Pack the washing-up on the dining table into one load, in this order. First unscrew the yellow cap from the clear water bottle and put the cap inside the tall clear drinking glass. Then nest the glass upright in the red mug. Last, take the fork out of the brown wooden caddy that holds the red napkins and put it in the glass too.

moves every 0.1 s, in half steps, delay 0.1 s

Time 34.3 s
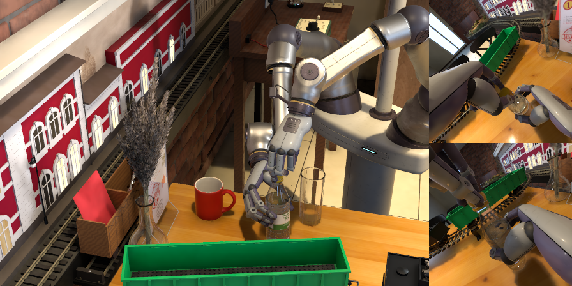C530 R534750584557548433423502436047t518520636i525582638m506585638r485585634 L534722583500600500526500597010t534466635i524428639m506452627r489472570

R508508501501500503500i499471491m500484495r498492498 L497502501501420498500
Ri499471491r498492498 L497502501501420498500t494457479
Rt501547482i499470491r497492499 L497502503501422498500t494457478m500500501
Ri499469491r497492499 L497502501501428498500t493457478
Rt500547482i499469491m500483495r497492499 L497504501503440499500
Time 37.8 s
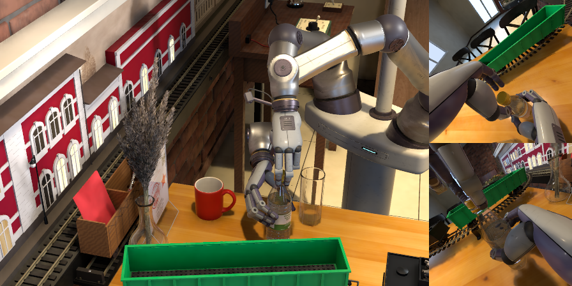C530 R535750584556548433423501436047t516519637i525581638m506584638r485585634 L534722583501600500522500598051t517482637i526415638m505415638r489470588

Rt501549482i499473492r498492499 L502500501501592503500
Ri499473492r498492499 L500498500501586503500
Ri499473492r498492499 L500498500499578502500
Ri499473492r498492499 L500498500499568502500
Ri499473492r498492499 L501498498500558500500
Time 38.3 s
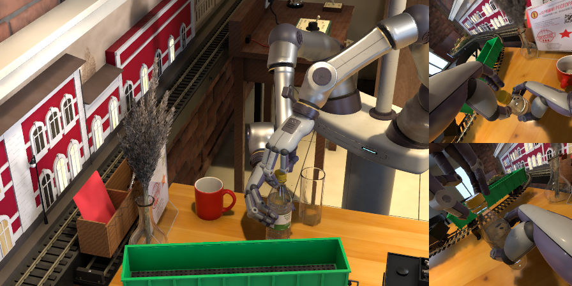C530 R535750584556548433423501436047t516519637i525581638m505584638r485585634 L534722584501600500578500562051t517482637i526415638m506415638r489470588

Ri499473492r497492499 L501498496500554500500
Ri499473492r497492499 L501500498502554501500
Ri499473492r497492499 L499502502501556498500
Ri499473492r497492499 L499500502501558498500
Rt502549482i499473492r497492499 L499500502500564500500
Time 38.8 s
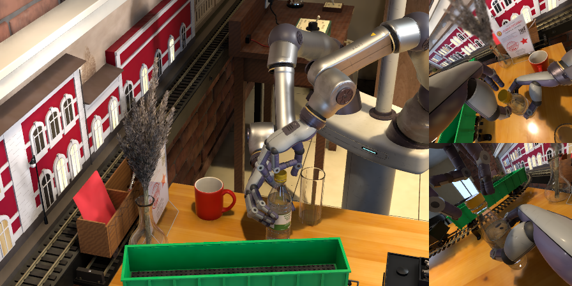C530 R535750584556548433423501436047t516519637i525581638m506584638r485585634 L534722584501600499599499515051t517482637i526415638m506415638r489470588

Ri499473492r497492499 L500500500502574501500
Ri499473492r497492499 L500500500503580499500
Ri499473492r497492499 L500502500501568498500
Ri499473492r497492499 L502502501501554498500
Ri499473492r497492499 L504502501501534498500
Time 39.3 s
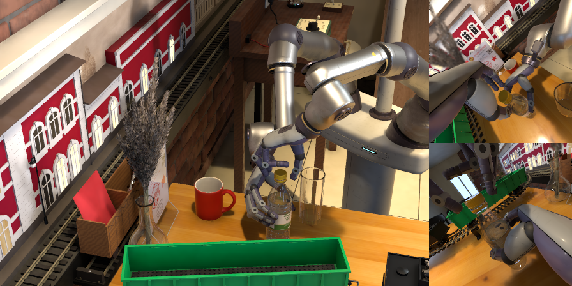C530 R535750584556548433423501436047t516519637i525581638m505584638r485585634 L534722584500600499587500450051t517482637i526415638m505415638r489470588

Ri499473492r497492499
Ri499473492r497492499
Ri499473492r497492499
Ri499473492r497492499
Ri499473492r497492499
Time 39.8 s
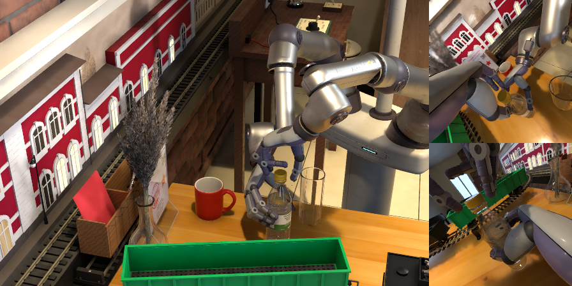C530 R535750584556548433423501436047t516519637i525581638m506584638r485585634 L534722584500600500586500448051t517482637i526415638m505415638r489470588

Ri499473492r497492499 Lt500497500i500504500m500504500
Ri499473492r497492499 L500502500t500496500i500505500m500505500
Ri499473492r497492499 L500502500502502501500t500496500m500505500
Rt503549482i499473492r497492499 Lt500496500i500505500m500505500
Ri499473492r497492499 L500502500500500500500t500496500i500505500m500505500
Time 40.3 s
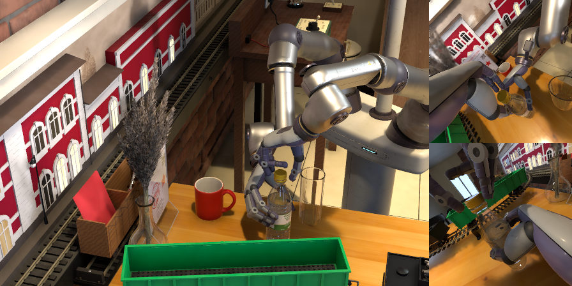C530 R535750584556548433423501436047t516519637i525581638m506584638r485585634 L534722584500600500585500447039t517478637i525422638m506422638r489470588

Ri499473492r497492499 L500502500t500496500m500505500
Ri499473492r497492499 Lt499496500i500505500m500505500
Ri499473492r497492499 Lt499496500i500505500m500505500
Ri499473492r497492499 L498500499500494500500t500496500m500505500
Ri499473492r497492499 L498500499500476500500t500495500i500499500m500505500
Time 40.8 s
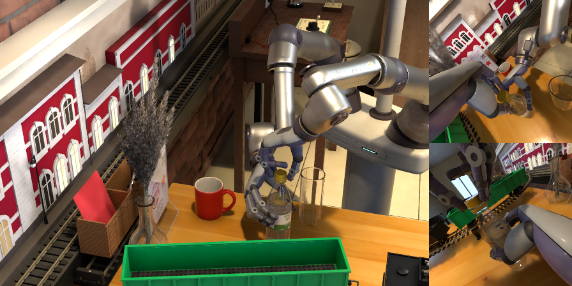C530 R535750584556548433423501436047t516519637i525581638m506584638r485585634 L534722584500600500587500451027t516472637i524428638m506429638r489470588

Ri499473492r497492499 L501498498500460500500t500495500m500505500
Ri499473492m500485496r497492499 L503498499500452500500t500498500i500502500m500501500
Ri499473492r497492499 L502498501500446500500t501491497i499507498m500505497r500500497
Ri499473492r497492499 L502500501500434500500t502482495i499512497m500510495r500502495
Ri499473492r497492499 L501500498498424499500t503478493i499512496m500512494
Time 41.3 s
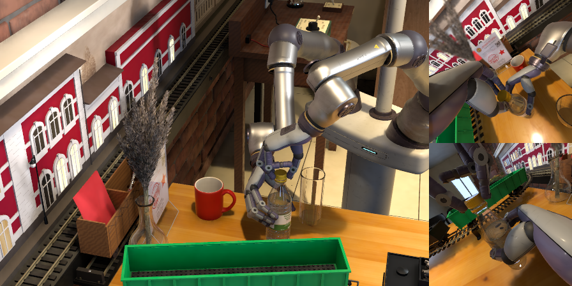C530 R535750584556548433423501436047t516519637i525581638m506584638r485585634 L534722584501600501600499495024t516470636i524428638m506430638r489470586

Ri499473492r497492499 L500498500497430501500m500511495r500501495
Ri499472492r497492499 L500498500499440502500i499512497r500501495
Ri499473492r497492499 L500498500499446502500m500511496r500501495
Ri499473492r497492499 L499498502498446499500r500501495
Ri499473492r497492499 L500498500498446499500r500501495
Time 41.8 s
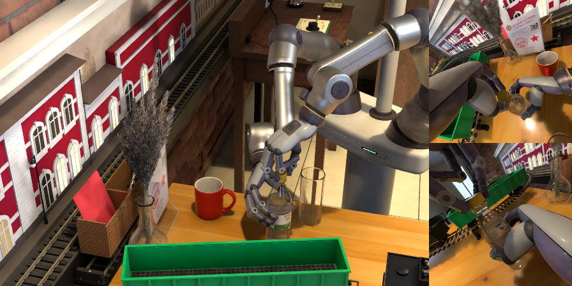C530 R535750584556548433423501436047t516519637i525581638m505584638r485585634 L535722584501600501586499551023t517469636i524428638m506431638r489472578

Rt504549482i499473492r497492499 L498498499499446502500m500511495r500501495
Ri499473492r497492499 L498498499499440502500r500500495
Ri499472492r497492499 L498498499500426500500
Ri499472492r497492499 L497498501500414500500
Ri499472492r497492499 L500498500500408500500
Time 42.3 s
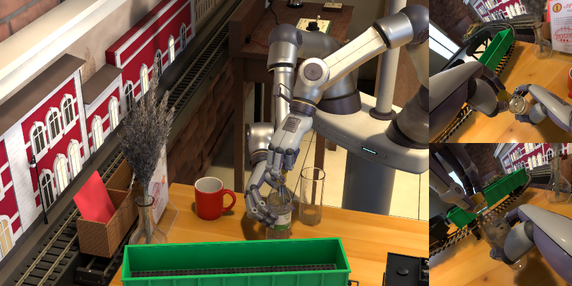C530 R535750584556548433423501436047t516519637i525581638m505585638r485585634 L534722584500600501530499595023t517469636i524428638m505431637r489472572

Ri499472492r497492499 L500500500500406500500
Ri499472492r497492499 L498500499501406498500
Ri499472492r497492499 L499500502501410498500
Rt503549481i499472491r497492499 L499500502501424498500
Ri499472491r497492499 L499498502501442498500
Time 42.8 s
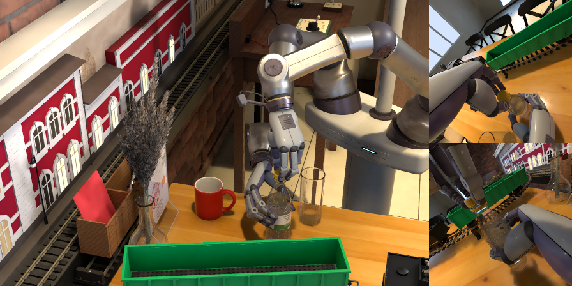C530 R535750584556548433423501436047t517519637i525582638m506585638r485585634 L534722584499600500453500588023t516470637i524429638m505431637r489472572

Ri499472492r497492499 L499496502501468498500
Ri499472492r497492499 L499494502
Ri499473492r497492499 L502492501
Ri499473492r497492499 L500490500
Ri499473492r497492499 L500494500
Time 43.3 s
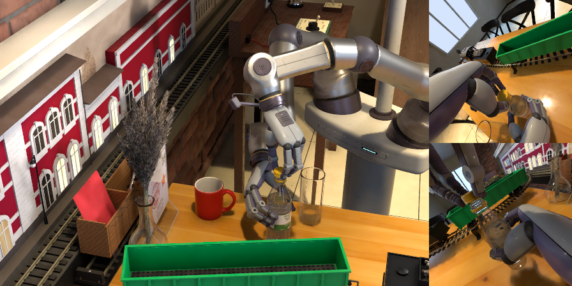C530 R535750584556548433423500436047t517519637i525581638m506584638r485585634 L534719584500600500445500584023t517469637i524429638m506432637r489472572

Ri499473492r497492499
Ri499473492r497492499
Ri499473492r497492499
Ri499473492r497492499 L500494500
Ri499473492r497492499 L500474500
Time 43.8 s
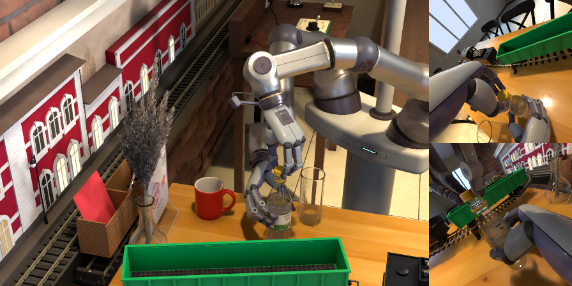C530 R535750584556548433423500436047t517519637i525581638m506584638r485585634 L534718584500600500445500584023t517469637i524429638m505432637r489472572

Ri499473492r497492499 L501458498498504499500
Ri499473492r497492499 L503460493493516497500
R500506500i499473492r497492499 L508470490488528498500
R499498497i499473492r497492499 L512482496490532498500
R494492493i499473492r497492499 L516492504492532499500
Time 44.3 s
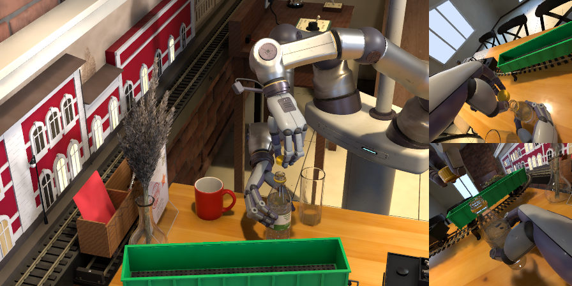C530 R535750583556549433423501436047t516519637i525581638m505585638r485585634 L536710582501600492464507593023t517469637i524429638m505432637r489472572

R479488483i499473492r497492499 L520502514494532500500
R464488471i499473492r497491498 L526508523498534499500
R454492465t505549482i499473492r497491498 L531514531501534498500
R449496461i499473492r497491498 L536520540503534499500t500479494m500510496r500500499
R447496458i499473492r497492498 L541526548504532500500
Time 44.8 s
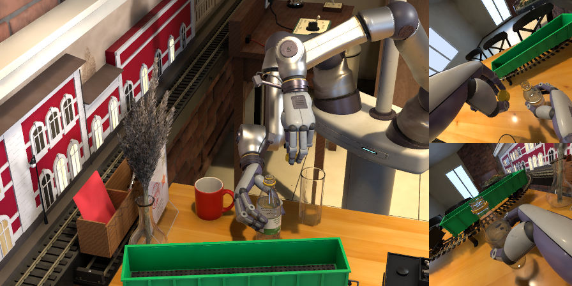C530 R525748576557549434424501436047t515519637i525581638m506585638r485586634 L543713589500600491492509599023t517469637i524429638m505432637r489472571

R451500462500500500500i499473492r497492499 L546530554507532498500
R465504474i499473492r497492499 L551534563510532497500
R478506485t506549482i499473492r497492499 L553538563511530498500
R488504491i499473492r497492499 L546542554510524497500
R493508495t504536490i499481495m499489497r498494499 L532546538507516498500
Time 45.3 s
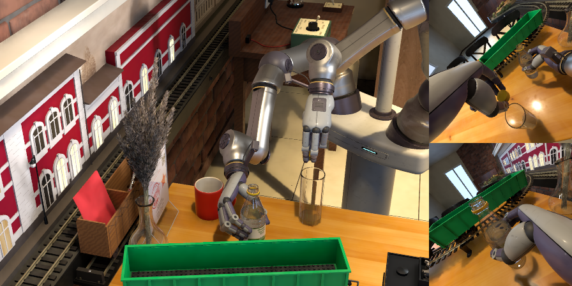C530 R517750569557549434424501435047t516519637i525581638m506585638r485586634 L556722605500600498520502598023t516469636i524429638m505431638r489472571

R496506499t500511498i500494499m500497499r499499500 L516546519
Rt498500500i500501500m500501500r500501500 L507538505503502499500
Rt498499500i500501500m500502500r500502500 L502520501503500499500
R500504500t499500500i500502500m500502500r500503500
Rt499500499i500502500m500503500r500503500
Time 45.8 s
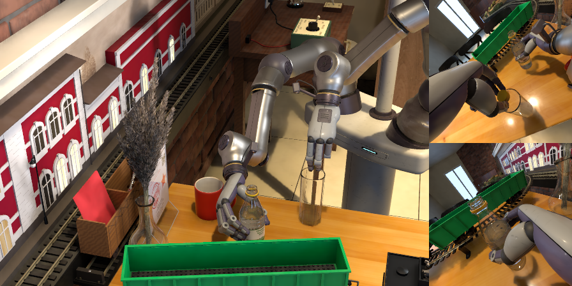C530 R517750569557549434423501436055t516514637i525584638m506587638r485588634 L559730608500600500523500597023t516469636i524429638m505431638r489472571

Rt499496499i501506500m500506500r499506500
Rt499491499i501511500m500510500r499511500
Rt500486500i501515500m500514500r499515500
Rt501485500i502517500m500516499r498517500
Rt501489500i501514500m500514499r499514500
